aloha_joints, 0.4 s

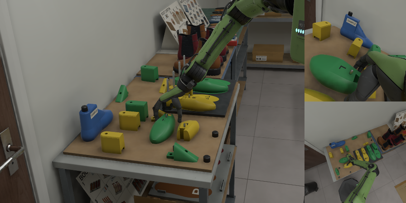R joints -47 67 91 -19 104, 292 -537 49, 12 13 -98, 76 -64 1, 78, tips 15 0 125, 24 93 126, 6 93 125, -10 40 67. Torso joints 871. Base. Camera 837 735 746, -32 -85 -41, -92 38 -7
[-0.821, 1.167, 1.587, -0.334, 1.812, 0.81, 0.015, 0.000, 0.125, 0.024, 0.093, 0.126, 0.006, 0.093, 0.125, -0.010, 0.040, 0.067, 0.871, 0.000, 0.000, 0.000]

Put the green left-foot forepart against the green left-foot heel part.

[-0.852, 1.210, 1.604, -0.341, 1.861, 0.81, 0.015, 0.000, 0.125, 0.024, 0.093, 0.126, 0.006, 0.093, 0.125, -0.010, 0.040, 0.067, 0.849, 0.000, 0.000, 0.000]
